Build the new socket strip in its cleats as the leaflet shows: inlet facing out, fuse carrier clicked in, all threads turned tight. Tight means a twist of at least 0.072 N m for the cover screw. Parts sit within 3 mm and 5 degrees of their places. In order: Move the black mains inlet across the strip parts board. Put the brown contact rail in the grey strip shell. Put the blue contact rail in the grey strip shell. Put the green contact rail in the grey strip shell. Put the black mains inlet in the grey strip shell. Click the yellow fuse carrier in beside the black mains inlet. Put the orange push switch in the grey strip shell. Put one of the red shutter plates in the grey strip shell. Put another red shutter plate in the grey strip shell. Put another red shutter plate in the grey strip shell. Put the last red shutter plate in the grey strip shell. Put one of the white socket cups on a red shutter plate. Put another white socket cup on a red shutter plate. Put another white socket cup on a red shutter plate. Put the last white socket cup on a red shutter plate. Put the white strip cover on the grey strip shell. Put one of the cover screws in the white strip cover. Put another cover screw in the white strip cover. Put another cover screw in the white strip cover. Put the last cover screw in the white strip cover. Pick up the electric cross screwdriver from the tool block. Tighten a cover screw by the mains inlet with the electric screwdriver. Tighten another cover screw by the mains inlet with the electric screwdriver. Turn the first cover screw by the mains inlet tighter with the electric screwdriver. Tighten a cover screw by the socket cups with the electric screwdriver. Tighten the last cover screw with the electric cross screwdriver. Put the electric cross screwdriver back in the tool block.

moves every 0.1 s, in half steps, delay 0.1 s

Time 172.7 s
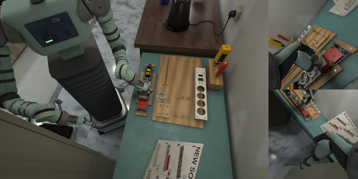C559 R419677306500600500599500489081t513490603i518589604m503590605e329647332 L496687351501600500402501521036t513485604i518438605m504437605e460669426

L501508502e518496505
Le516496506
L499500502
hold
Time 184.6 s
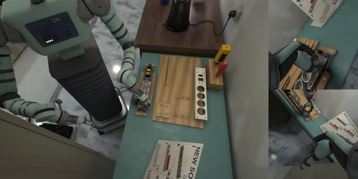C559 R419677307500600500599500489081t513490603i518589604m503590605e329647332 L493693339499600497417501556047t512490605i517431606m503431605e477664427

Lt501502500i500499500
hold
hold
L505476503500498500500t500506500i500495500m500494500
L516458506t500509500i500491500m500490500e508496493
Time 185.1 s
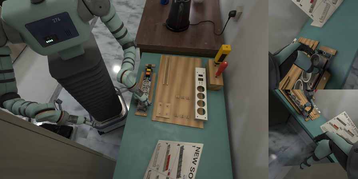C559 R419677307500600500599500489081t513490603i518589604m503590605e329647332 L493693340499600497417501556052t513493605i517428606m503429605e477664427

L545464511500494500500e523488499
L579478518500490500500e535484506
L597488523500488500500e541480511
L604494525502486499500e543478510
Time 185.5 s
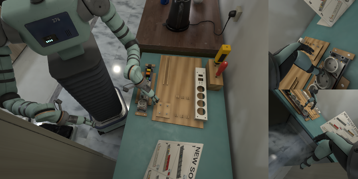C559 R419677307500600500599500489081t513490603i518589604m503590605e329647332 L506687342499600497414500551069t512501605i517420606m503419605e481662428

L606496524502486499500e542474508
L603496523499486498500e542474506
L601496524499486498500e539472503
L601496524501486498500e537472499
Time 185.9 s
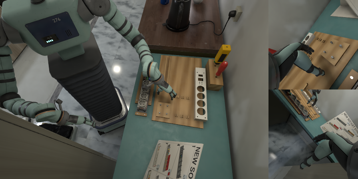C559 R419677307500600500599500489081t513490603i518589604m503590605e329647332 L529687347499600498409500541070t512502604i517419606m503419605e491656430

L603496523501486498500
L603496523499486498500
L603496523500488500500
L601494524502488499500
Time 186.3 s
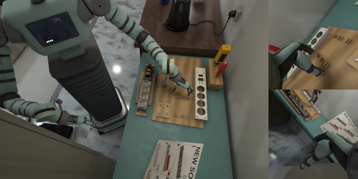C559 R419677307500600500599500489081t513490603i518589604m503590605e329647332 L553687352499600499405500531070t512502604i517419606m503419605e499650429

L599494524501486498500
L594496522501486498500
L574498517501490498500
L552500513499494498500
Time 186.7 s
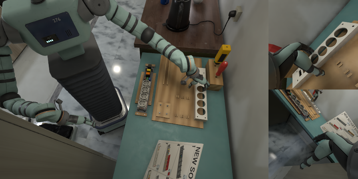C559 R419677307500600500599500489081t513490603i518589604m503590605e329647332 L575686357499600500402499522070t512502604i517419606m503419605e506642422

L528506508499496498500
L509510503
L501508502
L498502501
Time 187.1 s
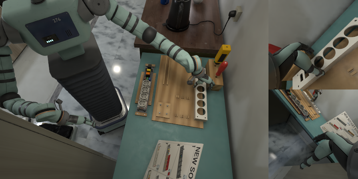C559 R419677307500600500599500489081t513490603i518589604m503590605e329647332 L581689358500600499402500520070t512502604i517419606m503419605e508638419

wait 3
L496496501
hold
L494494500
hold
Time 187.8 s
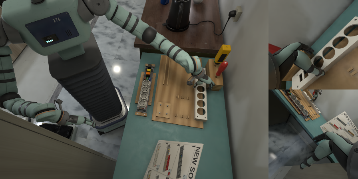C559 R419677307500600500599500489081t513490603i518589604m503590605e329647332 L581689358500600499402500520070t512502604i517419606m503419605e508639418

L496496501
hold
hold
L498508499
L498518499
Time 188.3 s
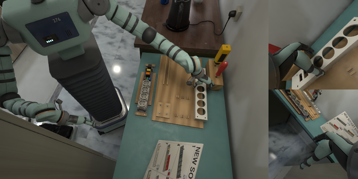C559 R419677307500600500599500489081t513490603i518589604m503590605e329647332 L581690358500600499402500520070t512502604i517419606m503419605e508639419

L498518499500502500500
L496516499
L496512499
L498506501
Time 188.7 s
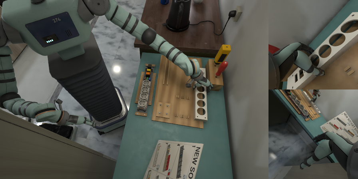C559 R419677307500600500599500489081t513490603i518589604m503590605e329647332 L580695357500600500402500520070t512502604i517419606m503419605e507639417

hold
hold
Lt500497500i500501500m500503500
Lt500492500i500507500m500508500
Lt500490500i500510500m500511500
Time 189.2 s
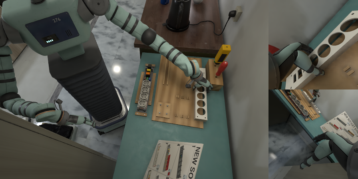C559 R419677307500600500599500489081t513490603i518589604m503590605e329647332 L580695357500600500402500520067t513500605i517420606m503421605e507639416

Lt500496500i500509500m500505500
Lt501500500i500498500m501500500
Lt500493500i500501500m500501500
Lt500485500i500505500m500504500
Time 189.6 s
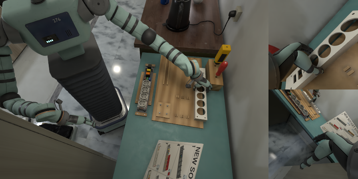C559 R419677307500600500599500489081t513490603i518589604m503590605e329647332 L581695357500600500402500520058t513497604i517426606m504426605e507639416

Lt500482499i500510500m500506499
hold
Lt501484499i500511500m500508499
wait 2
L496476501
L492454502
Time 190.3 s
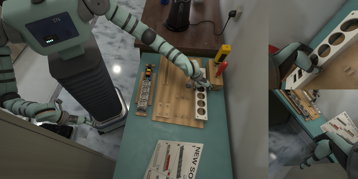C559 R419677307500600500599500489081t513490603i518589604m503590605e329647332 L581695357500600500402500520055t513494605i518427606m503426605e507639416

L478438504501500502500e508496527
L461430508502500506500
L433448514503500510500
L410472519502500514500
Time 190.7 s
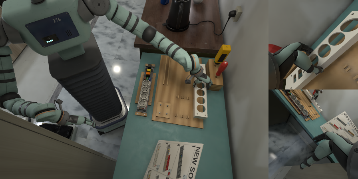C559 R419677307500600500599500489081t513490603i518589604m503590605e329647332 L576684358498600500402498520055t513494605i518427606m503426605e508639422

L401488519503500516500
L398496521503500518500
L398498521505500517500
L398498521505500517500
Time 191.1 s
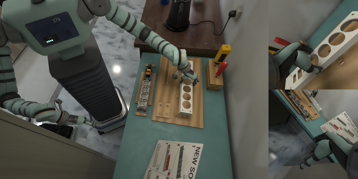C559 R419677307500600500599500489081t513490603i518589604m503590605e329647332 L556681362487599502403487520055t513494605i518427606m503426605e502647431

L398498521503500518500
L396498521503500518500e461530516
L398498521505500517500
L397498519505502517500
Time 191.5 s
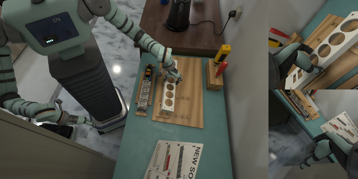C559 R419677307500600500599500489081t513490603i518589604m503590605e329647332 L533681367476597504405476520055t513494605i518427606m503426605e493654436

L401498518503502518500
L407500518503500518500
L427502514504500513500
L448506509503500510500e489504512
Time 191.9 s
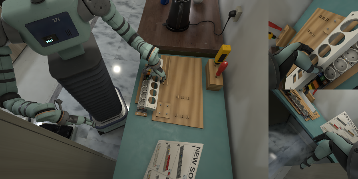C559 R419677307500600500599500489081t513490603i518589604m503590605e329647332 L512681371465593507409464519055t513494605i518427606m503426605e483661437

L471510507e507494517
L487510504501500504500e510494514
L496506501e506496506
L498504501
